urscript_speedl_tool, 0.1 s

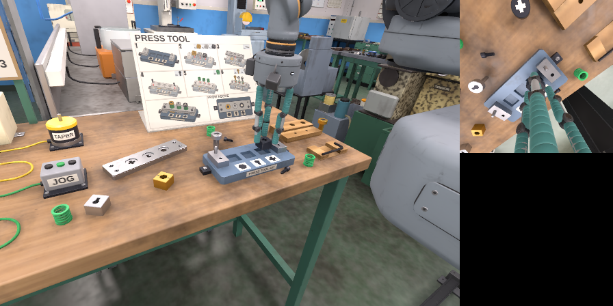R 111 268 564, -1 100 1, 87 0 49, 38. Camera 335, 3 50 87, 100 -7 0

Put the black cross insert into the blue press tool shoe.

speedl(in_tool([0.000, 0.000, 0.017, 0.00, 0.00, 0.00]), a=5)
rq_move(199)
